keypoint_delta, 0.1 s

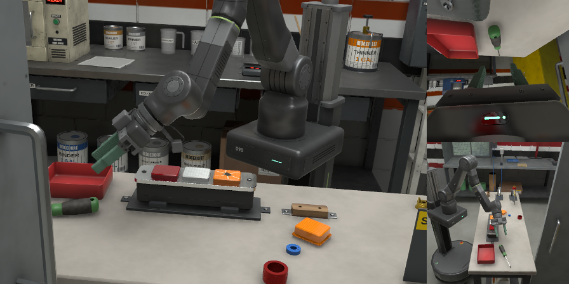R -223 421 966, -74 65 -16, 22 1 -98, 56. Base. Camera 546, 2 36 93, 100 -5 0

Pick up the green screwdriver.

R497503503498500490503498491 B500500500
